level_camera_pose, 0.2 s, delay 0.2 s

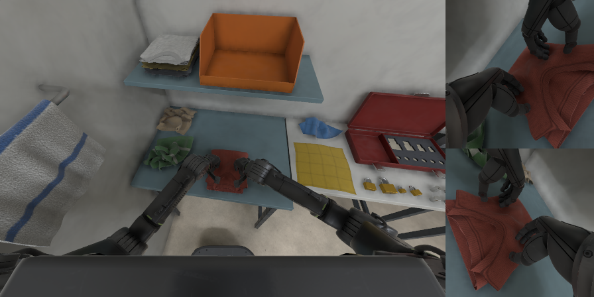R 74 648 328, 0 100 1, -37 -1 93, 27, tips 13 20 104, 18 59 105, 3 60 105, -10 59 102, -23 61 92. L -38 649 344, 0 100 1, -43 1 -90, 27, tips 13 -20 104, 17 -59 105, 3 -60 105, -10 -60 102, -23 -61 92. Base. Head 0 54. Camera 1472, 0 81 58, 100 0 0
R518662332500600501463499593027t500500500i500500500m500500500r500500500l500500500 L491662336500600501457501410027t500500500i500500500m500500500r500500500l500500500 B500500500 E500500

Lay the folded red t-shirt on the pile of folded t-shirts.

R519663332500600500463500593022t500500501m500499500 L491663337500600500458500409026m500501500r499500500l500501500
